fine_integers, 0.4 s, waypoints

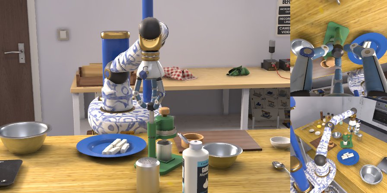R 627 106 238, 1 0 -100, -77 -64 0, 30, tips 0 -23 146, 18 11 146, -22 11 147. Base. Camera 2168 -20 641, -97 7 -24, 7 100 -1
62658,10616,23796,-28456,13269,-77,3023,0,-2335,14649,1831,1111,14595,-2186,1123,14685,0,0,0

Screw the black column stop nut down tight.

62605,10593,23772,-31469,-290,-12,3708,0,-2662,14572,2241,1266,14615,-2358,1305,14624,-7,14,11
